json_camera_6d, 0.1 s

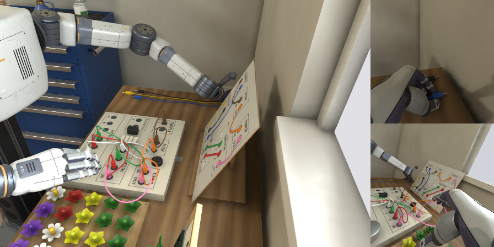R -261 109 639, 21 36 91, 84 -54 2, 96, tips 15 -12 123, 21 106 124, 4 106 125, -13 107 122, -28 104 102. L 231 -72 1190, 64 68 36, -17 59 -79, 5, tips 15 -32 124, 16 -61 125, 6 -44 74, -10 -40 66, -22 -39 59. Base. Camera 661, 2 -80 -60
{"right": {"position": [-0.261, 0.109, 0.639], "rotation": [-0.501, -0.758, 0.417, 0.839, -0.544, 0.018], "gripper": 0.096, "thumb": [0.015, -0.012, 0.123], "index": [0.021, 0.106, 0.124], "middle": [0.004, 0.106, 0.125], "ring": [-0.013, 0.107, 0.122], "little": [-0.028, 0.104, 0.102]}, "left": {"position": [0.231, -0.072, 1.190], "rotation": [0.747, -0.446, -0.493, -0.172, 0.587, -0.791], "gripper": 0.005, "thumb": [0.015, -0.032, 0.124], "index": [0.016, -0.061, 0.125], "middle": [0.006, -0.044, 0.074], "ring": [-0.010, -0.040, 0.066], "little": [-0.022, -0.039, 0.059]}, "base": [0.000, 0.000, 0.000]}

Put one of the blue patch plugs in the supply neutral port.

{"right": {"position": [-0.260, 0.109, 0.639], "rotation": [-0.501, -0.759, 0.416, 0.839, -0.544, 0.019], "gripper": 0.096, "thumb": [0.015, -0.012, 0.123], "index": [0.021, 0.106, 0.124], "middle": [0.004, 0.106, 0.125], "ring": [-0.013, 0.107, 0.122], "little": [-0.028, 0.104, 0.102]}, "left": {"position": [0.231, -0.070, 1.192], "rotation": [0.747, -0.447, -0.492, -0.171, 0.586, -0.792], "gripper": 0.000, "thumb": [0.015, -0.036, 0.124], "index": [0.016, -0.056, 0.125], "middle": [0.006, -0.044, 0.073], "ring": [-0.010, -0.040, 0.065], "little": [-0.021, -0.039, 0.059]}, "base": [0.000, 0.000, 0.000]}
